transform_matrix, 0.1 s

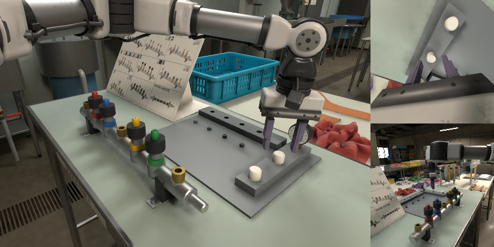R 757 -206 67, -1 1 -100, -52 85 2, 49. Base. Camera 262 -335 351, 70 56 -45, 63 -78 1
matrix: -0.853 -0.522 -0.014 0.757 -0.522 0.853 0.009 -0.206 0.007 0.015 -1.000 0.067; gripper: 0.049
base: 0.000 0.000 0.000

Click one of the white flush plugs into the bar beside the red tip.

matrix: -0.853 -0.522 -0.013 0.757 -0.522 0.853 0.008 -0.206 0.007 0.014 -1.000 0.064; gripper: 0.042
